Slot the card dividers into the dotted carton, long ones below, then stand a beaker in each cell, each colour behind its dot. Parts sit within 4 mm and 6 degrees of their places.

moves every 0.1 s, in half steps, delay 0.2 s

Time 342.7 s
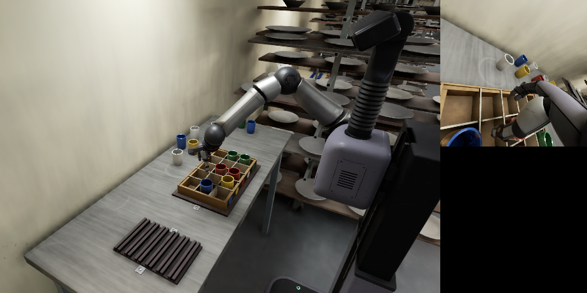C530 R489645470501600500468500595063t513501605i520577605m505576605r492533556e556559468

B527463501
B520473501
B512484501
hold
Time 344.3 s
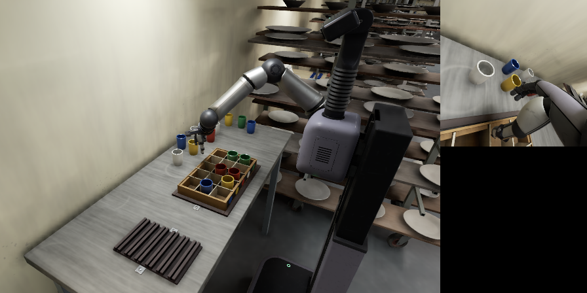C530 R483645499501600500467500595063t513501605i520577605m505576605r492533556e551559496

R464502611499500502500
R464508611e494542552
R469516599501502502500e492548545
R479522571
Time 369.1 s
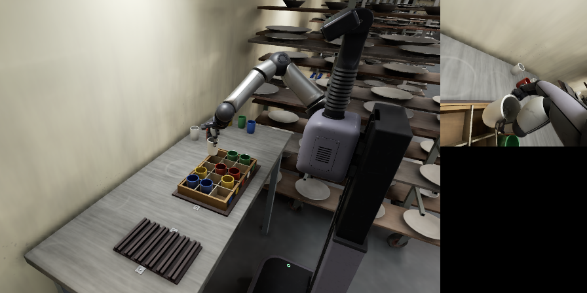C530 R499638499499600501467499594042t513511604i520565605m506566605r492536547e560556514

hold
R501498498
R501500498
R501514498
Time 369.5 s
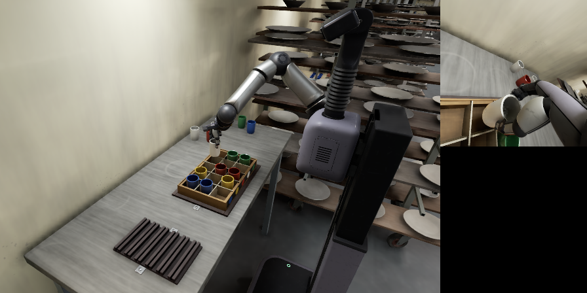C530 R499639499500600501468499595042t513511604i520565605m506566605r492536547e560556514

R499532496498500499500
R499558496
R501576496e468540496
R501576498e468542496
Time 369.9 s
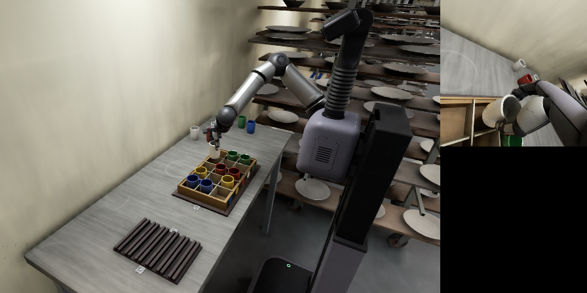C530 R499643499500600500468500595042t513511604i520565605m506566605r492536547e559557514

R501564498e474536497
R501542498e482524497
R502526499
hold
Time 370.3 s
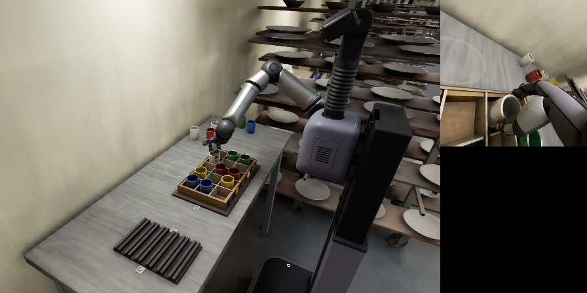C530 R499656499501600500468500595042t513511604i520565605m506566605r492536547e553565513

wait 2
Rt500506500i499497500m500497500
Rt500499500i500499500m500499500
Rt500498500i500502500m500501500
R501498498t500498500i500503500m500503500
Rt500497500i500504500m500504500
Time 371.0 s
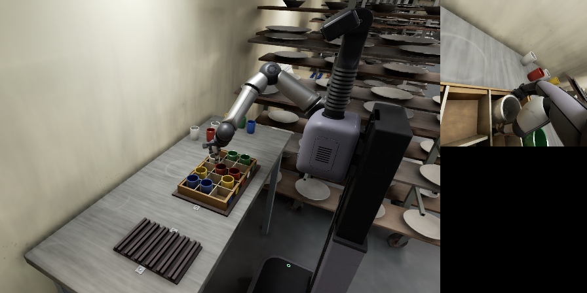C530 R499658499500600500468500595045t513509605i520566605m506567606r492536547e552565513

Rt500493500i500509500m500508500r500499502
Ri500509500m500508500r500499504
Rr500498505
Rr500499505
Rr500499504
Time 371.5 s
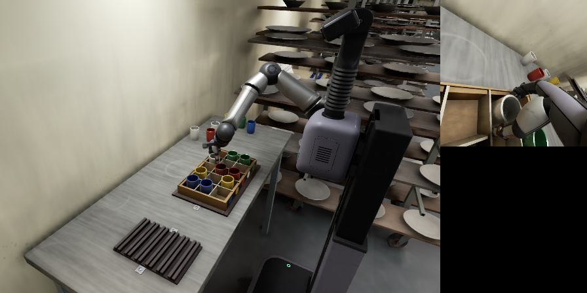C530 R499658499500600500468500595060t513503605i520575606m506575606r492535550e552565513

Rr500500503
R501494498
R501488498
R501478498
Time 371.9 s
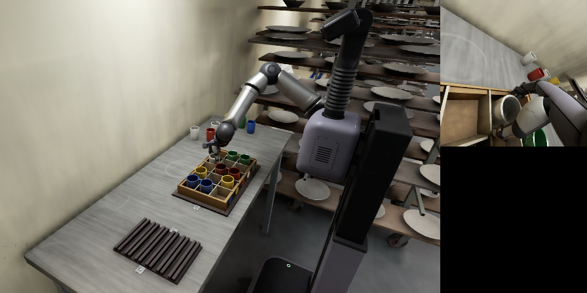C530 R499658499500600500468500595063t513502605i520577605m506577606r492534555e552565513

R501466502
R500452506
R499448527
R495456557e534484536
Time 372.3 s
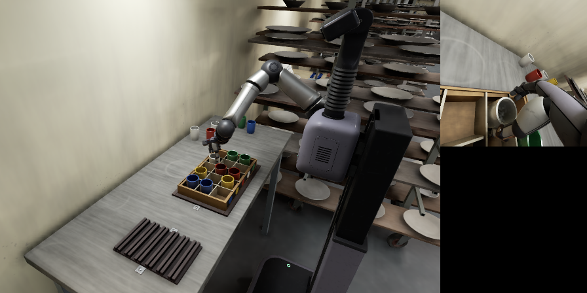C530 R499652499500600500468500595063t513501605i520577605m506577606r492534555e555562513

R493472589e537496549
R491486610e537504555
R489494619e536510553
R490498622e532514550
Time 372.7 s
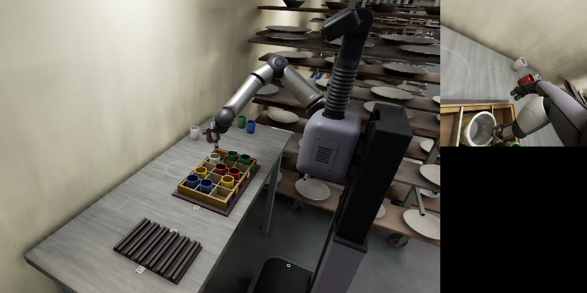C530 R498646513500600500468500595063t513501605i520577605m506577606r492534555e561560521

R490500622e529520547
R491500620e526520542
R489498619e523524539
R489498619e520526534
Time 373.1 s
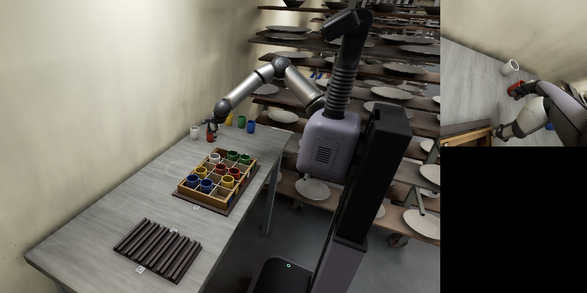C530 R496646532501600499468501595063t513501605i520577605m506577606r492534555e565562528

R489502617e515530531
R491506610e509534527
R493512589
R497518559
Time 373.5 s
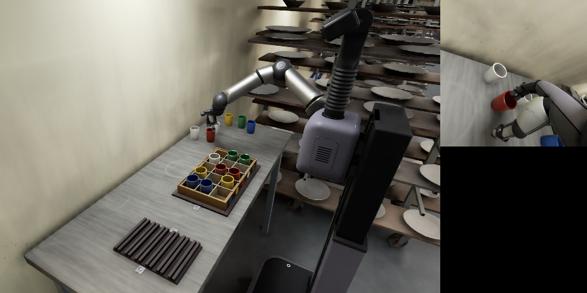C530 R493647554501600499468501595063t513501605i520577605m506577606r492534555e569567534

R499516529
hold
R500502500
hold
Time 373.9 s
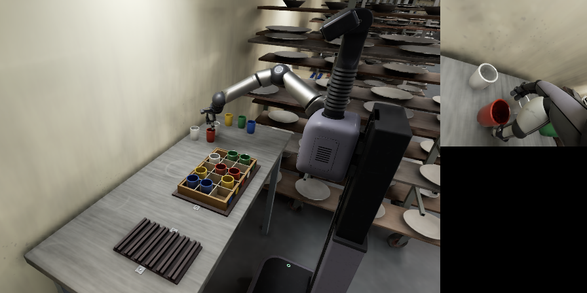C530 R492650565501600500468501595063t513501605i520577605m506577606r492534555e568573537

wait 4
R499496496
hold
hold
hold
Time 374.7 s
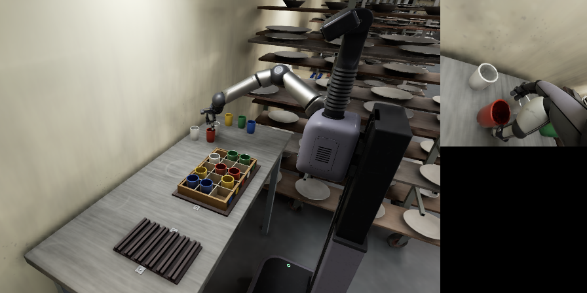C530 R492650565500600500468500595063t513501605i520577605m506577606r492534555e568573537

R501514498t500504500i500496500m500496500
R501528498t500505500m500495500
R502540501t500505500i500496500
R500540500t500505500i500495500m500495500
R501532498t500504500i500495500m500495500
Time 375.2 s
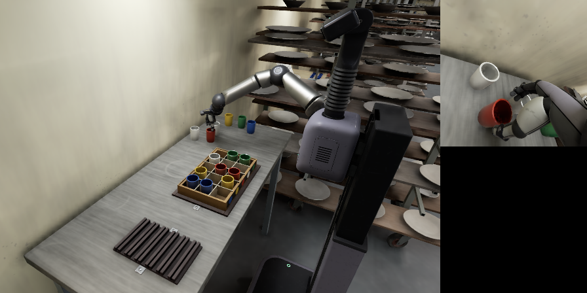C530 R492652565500600500468500595057t513504605i520574605m506574606r492534555e567574537

R501518498t500504500i500495500m500495500
R501508496t500504500i500495500m500494500
Rt500504500i500495500m500499500
Rt500499500i500495500
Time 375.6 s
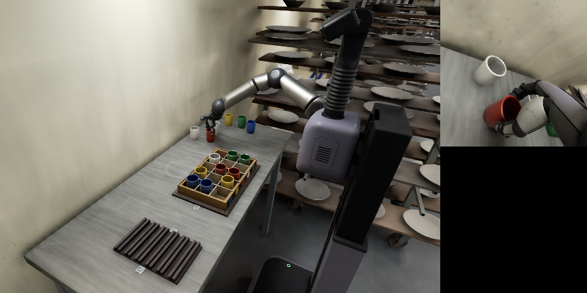C530 R492659565500600500468500595046t513509605i520568605m506568606r492534555e565577537

Rt499500500i500499500m500499499
Rt500505500i500498500m500496499
R501498498t501511499i499497499m500494499r500500498
Rt501513499i499495499m500494499
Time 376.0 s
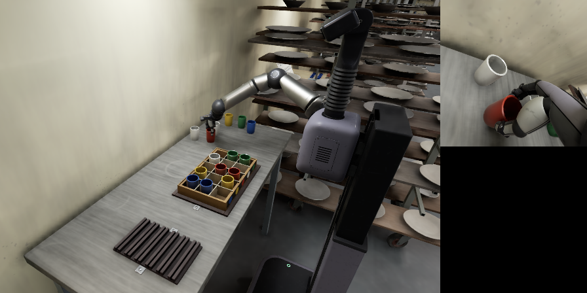C530 R492659565500600500468500595045t513509605i520565606m506568606r492534555e565577537

Rr500500497
Rt501512499i499494500m500493499
R501496498r500500498
R501488498r500500498
R501476498r500500498
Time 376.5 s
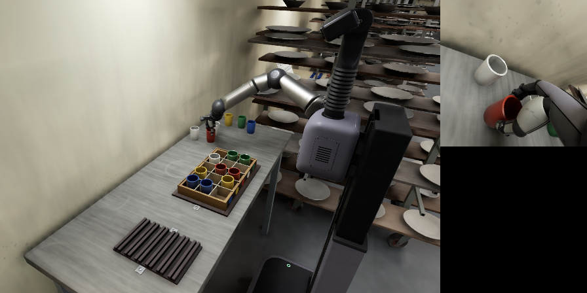C530 R492659565500600500468500595042t513511605i520564605m506566605r492534552e565577537

R501458496t501511499i500496499m500494499r500500498
R501442496t500509499m500495499r500500498e520476503
R502420494r500501498e526468503
R503408488t500511499m500494499
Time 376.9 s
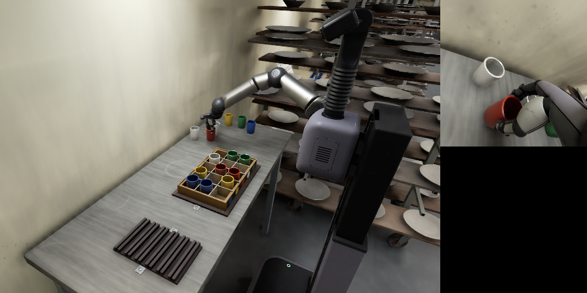C530 R492656565500600500468500595042t513511605i520564606m506566606r492534550e566575537

R502414463t501512498i499495499r500501499
R501432434t501513498m500493498r500501499
R500458401
R498478382e490466468
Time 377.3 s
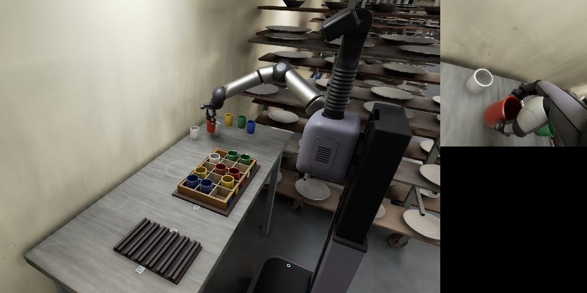C530 R492641563500600500468500595042t512511605i520564605m506566606r492535548e571568536

R499492371t501512499e482472466
R500498369500500500500e475478460
R498498367e471478455
R498498367e468482450
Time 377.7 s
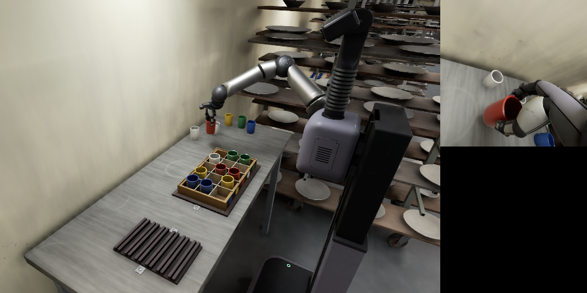C530 R492636541500600500468500595042t513511604i520564605m506566605r492536547e568561529

R500498368e465484445
R500498369e464488443
R500498369e463490438
R500498369e463496436
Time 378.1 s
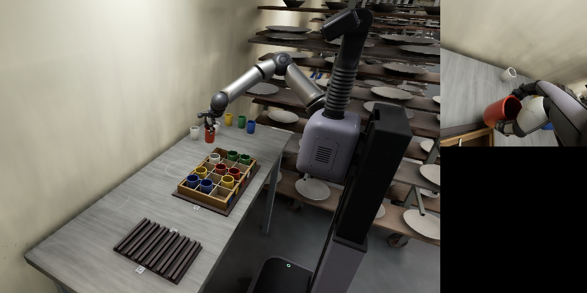C530 R492636521500600500468500595042t513511604i520564605m506566605r492536547e564558522

R501502374e464500434
R500506384e465504437
R500512413e472508451
R500514444
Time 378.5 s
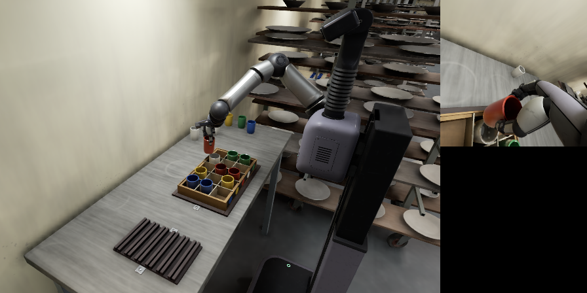C530 R492636495500600500468500595042t513511604i520564605m506566605r492536547e556557507

R501510473
R501504490
hold
hold
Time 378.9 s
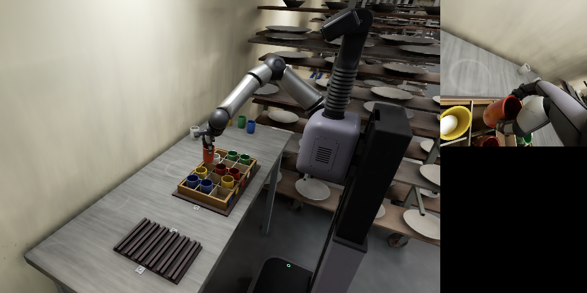C530 R493639485500600500468500595042t513511604i520564605m506566605r492536547e553558503

hold
hold
hold
R501498502
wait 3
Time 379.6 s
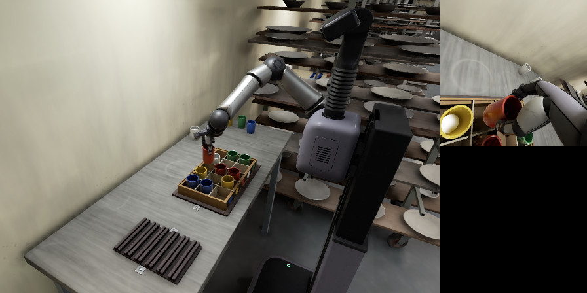C530 R493639485500600500468500595042t513511604i520564605m506566605r492536547e553558503

hold
R499516498
R497534497502500499500
R497562497
R499576496e470542490
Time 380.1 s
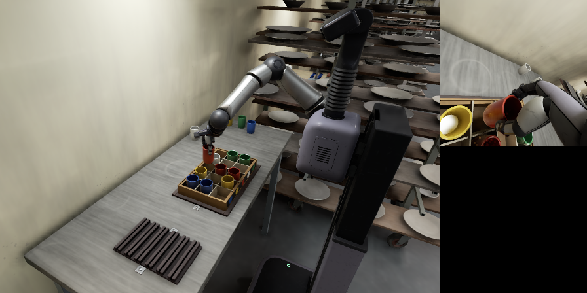C530 R492640485500600500468500595042t513511604i520564605m506566605r492536547e553559503

R501576498e472544495
R501564498
R500544500
R501524498
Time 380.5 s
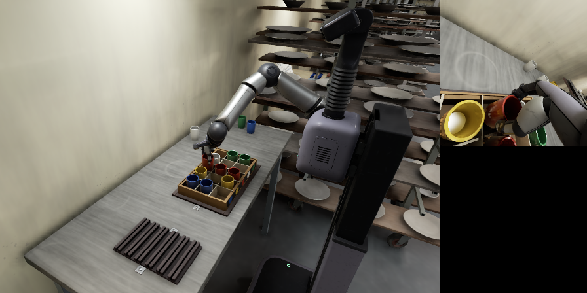C530 R492652485501600501468500595042t513511604i520564605m506566605r492536547e548565501

R502510499
R502502499
hold
hold
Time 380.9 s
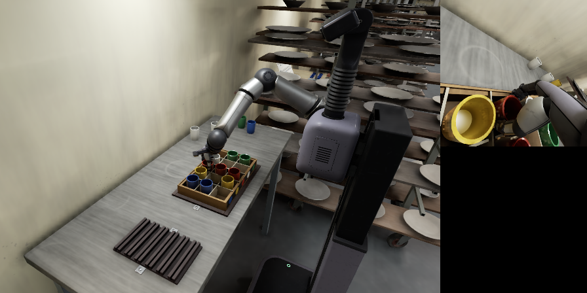C530 R492658485501600501468499595042t513511604i520564605m506566605r492536547e546569500

Rt500506500i500497500m500497500
Rt499500500i500499500m500499500
Rt500499500i500502500m500501500
Rt500497500i500503500m500503500
Rt500496500i500504500m500504500
Rt500493500i500509500m500508500r500499502
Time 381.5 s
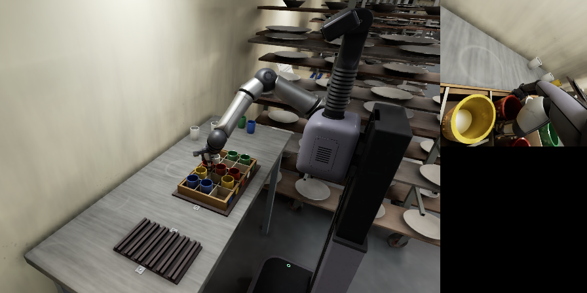C530 R492658485501600501468499595044t513509605i520565605m506567605r492536547e546569500

Ri500510500m500508500r500499504
Rt500495500r500499505
Rt500495500r500499505
R501498498r500499504
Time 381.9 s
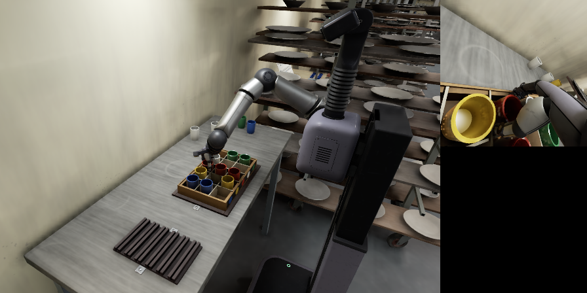C530 R492658485501600501468499595057t512505605i520575605m506575605r492535550e546569500

R501496498t501495499
R501494498
R501486496r500500501
R501476498t501500500
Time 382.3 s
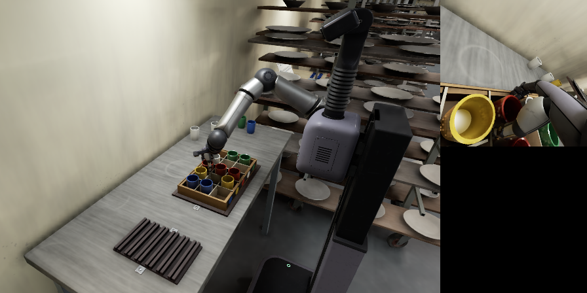C530 R492658485501600501468500595062t512502605i520577605m506577605r492534555e546568500

R499460504t500502501
R499448512
R493446535500498500500e523476529
R486458569500494500500t500501500e526484548
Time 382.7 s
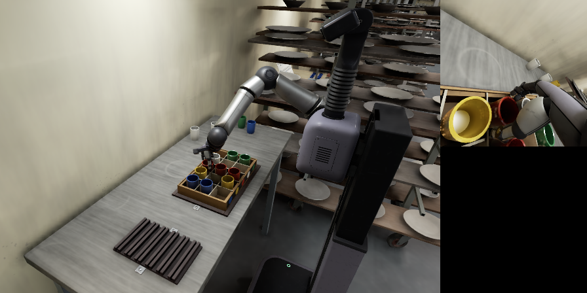C530 R492653485501600501468499595063t513501604i520577605m506577605r492534555e548565501

R477474602500492500500e527494561
R472488621500490500500e526504565
R470496629500488500500
R470500629500488500500
